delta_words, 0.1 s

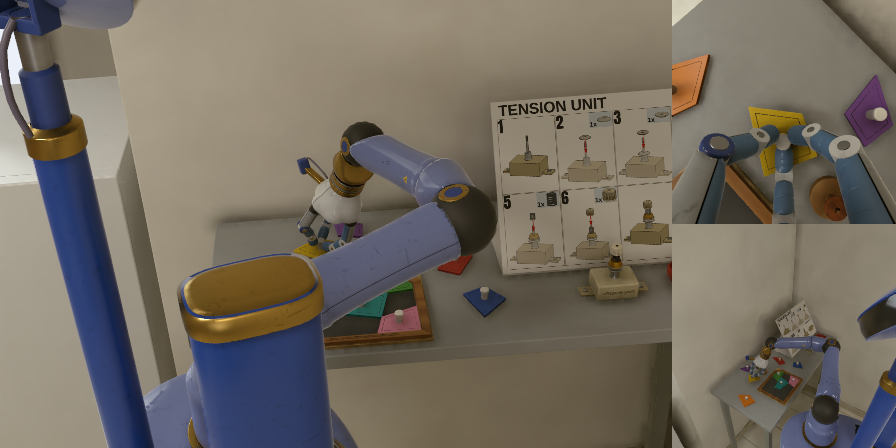R -91 947 1490, -34 89 29, 90 23 37, 11, tips 0 -14 146, 11 6 147, -12 7 147. Camera 994, -4 52 85, 100 7 0

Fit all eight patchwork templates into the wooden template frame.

R up 1 near 1 cw 1 close 11t500503499i496497498m505497498
